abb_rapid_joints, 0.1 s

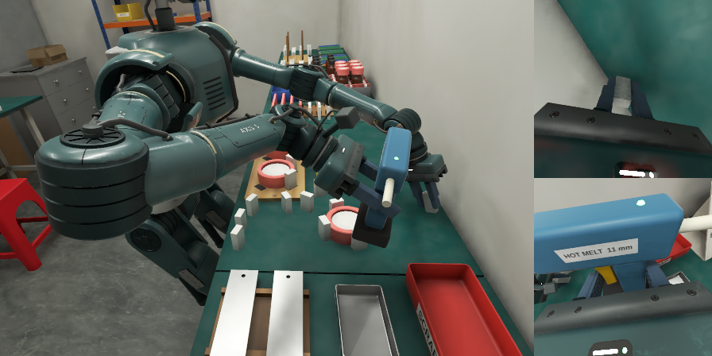R joints 111 75 -122 139 23 -76 -85, 467 -321 209, 83 -25 -50, -28 -96 1, 58. L joints 74 -12 -85 37 -118 61 97, 627 -98 32, 38 -16 -91, -63 68 -38, 25. Torso joints 373. Base. Camera 330 -745 513, -12 84 -52, 99 9 -8
T_ROB_R: MoveAbsJ [111.3,74.7,-121.9,139.3,23.3,-75.8,-85.2], vmax, fine, tool0;
T_ROB_R: g_MoveTo 57.8;
T_ROB_L: MoveAbsJ [74.1,-11.9,-85.4,36.6,-117.8,60.5,97.5], vmax, fine, tool0;
T_ROB_L: g_MoveTo 24.5;
Set_torso [373.0];
Set_base [0.0,0.0,0.0];

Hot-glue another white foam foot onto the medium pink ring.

T_ROB_R: MoveAbsJ [111.4,74.8,-121.8,139.5,23.4,-76.0,-85.2], vmax, fine, tool0;
T_ROB_R: g_MoveTo 55.3;
T_ROB_L: MoveAbsJ [75.4,-10.9,-85.0,39.0,-117.5,62.2,98.4], vmax, fine, tool0;
T_ROB_L: g_MoveTo 23.3;
Set_base [0.1,0.0,0.0];
